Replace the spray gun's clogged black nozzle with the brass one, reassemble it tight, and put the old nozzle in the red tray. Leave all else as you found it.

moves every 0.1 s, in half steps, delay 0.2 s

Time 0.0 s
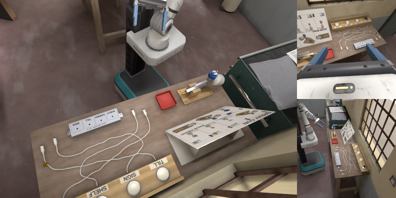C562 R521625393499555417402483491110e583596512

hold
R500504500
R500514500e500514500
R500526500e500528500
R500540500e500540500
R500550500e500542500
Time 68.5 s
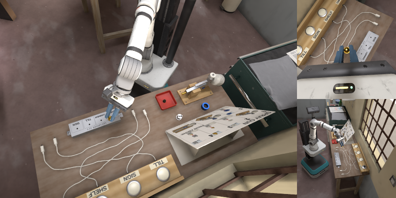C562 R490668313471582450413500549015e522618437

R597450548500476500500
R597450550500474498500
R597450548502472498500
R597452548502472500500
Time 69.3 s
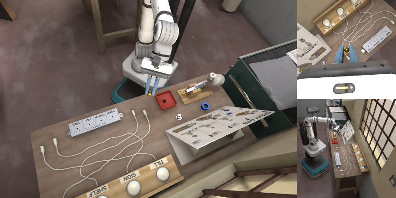C562 R529649334491582443401499515015e522618459

R603462550502466500500
R603464552500464500500
R605466552500464498500
R605470554500464498500
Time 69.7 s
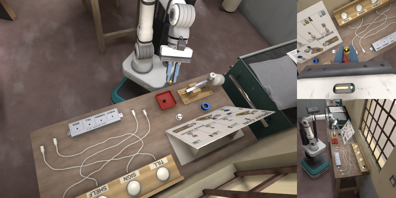C562 R552640346506582443401499489015e518618464

R607474552502464498500
R607482554502466500500
R609488556500468498500
R609498556500468498500
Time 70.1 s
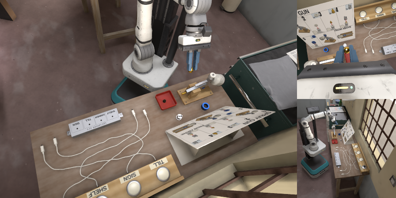C562 R570635356518582446405500468015e514618463

R607508556502468498500
R605524552502472500500
R601540550500474500500
R591560546500476498500
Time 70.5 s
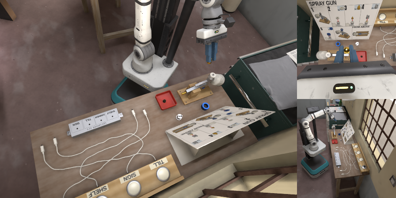C562 R591635368529582451414500449015e512618459

R579578540502478498500
R561594531502482498500
R546604521500486500500
R530604513500490500500
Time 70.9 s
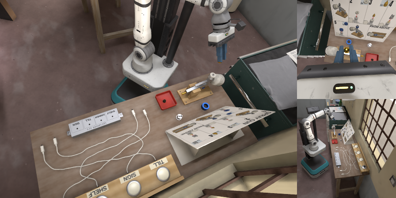C562 R608648377536582456423500436015e512618456

R518598508
R508574504
R502548502500498500500
R500522500
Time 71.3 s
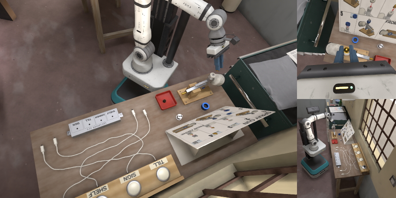C562 R613670380539582458426500432015e512618456

hold
R500500500
hold
hold
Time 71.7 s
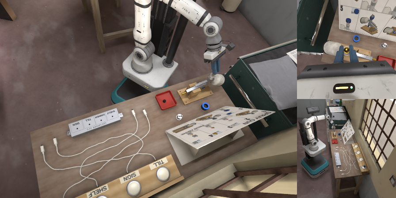C562 R613673380539582458427500432015e512618456

R500500500
R500504500
R500506500
R500508500
R500508500
R498510500
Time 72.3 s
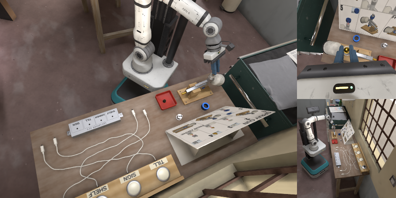C562 R613675380539582458427500432015e513618455

R498510500
R500508500
R500506500
R500506500
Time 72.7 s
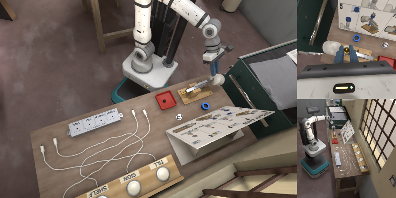C562 R613676380539582458427500432015e513618455

R500504500
R500506500
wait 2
R500500500500500500500
hold
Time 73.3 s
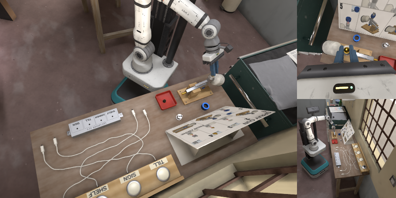C562 R613677380539582458427500432015e512618455

hold
hold
R500500500500500500519
hold
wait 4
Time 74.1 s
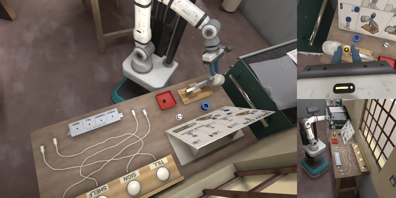C562 R613677380539582458427500432034e512618456

R500494500
R500482500502500500500
R498466498
R494446494500502500500
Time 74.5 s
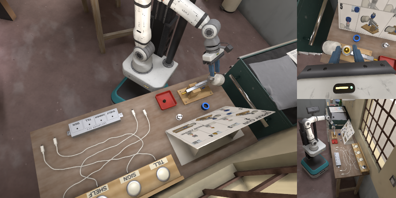C562 R613674380539582458427500432034e512618456

R488444484500504500510
R475464470500506502500
R461496453500510502500
R447528439500516502500
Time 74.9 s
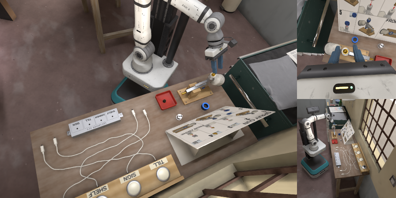C562 R610666376538582457425500434044e512618456

R441552431502524500500
R441566429502528500500
R443572431502528502500
R443574435502526502500
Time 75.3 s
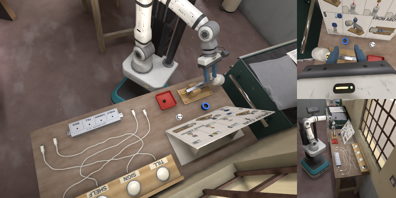C562 R598676362530583453415501447044e515618457

R445578437502524502500
R447578437502520502500
R449580439502516502500
R449582439502512502500
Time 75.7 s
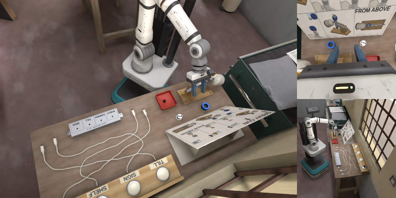C562 R587692349522584451408501461044e521617452

R451580443500508502500
R457578449
R465568461500502500500
R477552474500502500500
